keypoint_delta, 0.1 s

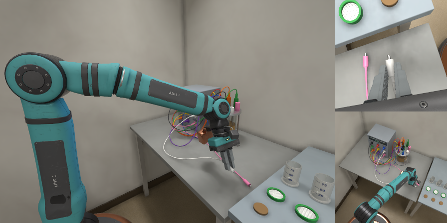R 212 398 494, 17 93 -31, -90 2 -43, 12. Base. Camera 1251, -2 31 95, 100 7 0

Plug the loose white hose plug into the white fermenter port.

R521443503473511534494511546 B500500500
